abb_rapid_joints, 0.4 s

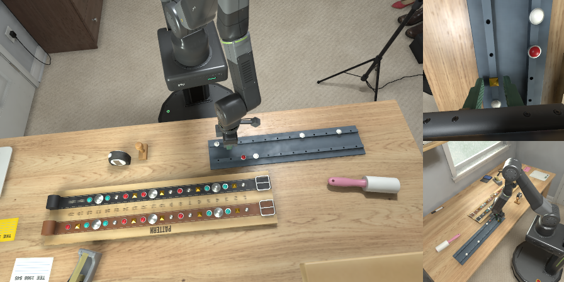R joints -18 48 106 0 25 -65, 458 60 33, 0 0 -100, 99 -12 0, 32. Torso joints 450. Base. Camera 870 -47 928, -43 5 -90, 21 98 -5
MoveAbsJ [-17.8,48.3,106.4,0.2,25.4,-65.4], vmax, fine, tool0;
g_MoveTo 32.3;
Set_torso [450.0];
Set_base [0.0,0.0,0.0];

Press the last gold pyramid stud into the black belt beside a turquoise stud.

MoveAbsJ [-17.8,48.3,106.2,0.2,25.6,-65.4], vmax, fine, tool0;
g_MoveTo 0.3;
Set_base [-0.1,0.2,0.0];
